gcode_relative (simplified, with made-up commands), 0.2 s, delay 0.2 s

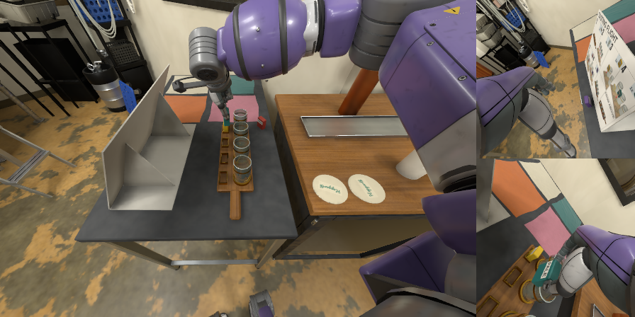R 597 -144 1025, -5 -25 -97, 98 -20 0, 22, tips 16 21 124, 15 70 125, 6 45 63, -10 43 56. L 450 300 1184, 0 0 -100, -100 0 0, 96, tips 15 12 123, 21 -106 124, 4 -106 125, -13 -107 122. Base. Head -20 50. Camera 153 -26 1326, 61 -22 -77, -34 -94 0

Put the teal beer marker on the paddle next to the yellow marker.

T1 G91 G1 X1.4 Y1.3 Z-24.5 A0.0 B-0.1 C-0.6 S6.8
